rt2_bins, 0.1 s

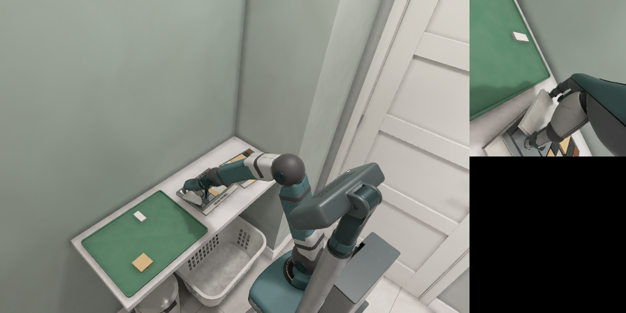R 601 101 71, 13 -19 -97, 89 45 3, 58, tips 16 -2 125, 15 96 126, 7 44 65. Base. Camera -173 604 1109, 55 -52 -65, -64 -76 7

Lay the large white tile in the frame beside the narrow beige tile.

0 131 110 127 128 127 119 142 128 128 128 128 128 128 128 128 128 128 128 128
